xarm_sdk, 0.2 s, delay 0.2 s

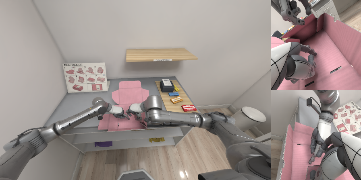R 476 -42 104, 1 2 -100, 54 84 3, 23, tips 15 24 121, 17 79 123, 7 47 80, -11 43 71. L 535 66 6, -1 -6 -100, -4 100 -6, 0, tips 27 -85 102, 31 -119 131, 5 -44 70, -11 -41 63. Base. Head -7 42. Camera 136 -10 681, 73 -9 -68, -12 -99 0
right.set_servo_cartesian([476.4, -42.0, 104.2, 178.4, 0.0, 147.3])
right.set_gripper_position(188)
right.move_thumb(15.4, 24.1, 121.4)
right.move_index(16.7, 79.2, 123.4)
right.move_middle(6.7, 47.2, 80.1)
right.move_ring(-11.0, 43.3, 71.2)
left.set_servo_cartesian([535.5, 66.1, 6.5, -176.5, -0.6, -177.7])
left.set_gripper_position(0)
left.move_thumb(27.2, -85.4, 101.8)
left.move_index(31.0, -119.0, 130.7)
left.move_middle(5.4, -44.0, 69.7)
left.move_ring(-10.9, -41.1, 63.0)
base.move(0.0, 0.0, 0.0)
head.move(-6.9, 42.3)

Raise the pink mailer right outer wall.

right.set_servo_cartesian([477.8, -46.3, 129.5, 178.4, -0.1, 146.3])
right.set_gripper_position(173)
right.move_thumb(15.5, 25.5, 122.3)
right.move_index(16.6, 79.2, 123.3)
right.move_middle(6.6, 46.8, 81.0)
right.move_ring(-10.8, 43.4, 71.7)
left.set_servo_cartesian([534.6, 67.2, 0.1, -178.4, -0.4, -177.5])
left.move_thumb(27.1, -85.3, 101.8)
left.move_index(30.2, -112.5, 133.0)
left.move_middle(5.5, -43.9, 68.9)
base.move(0.1, -0.1, 0.0)
head.move(-6.7, 42.4)
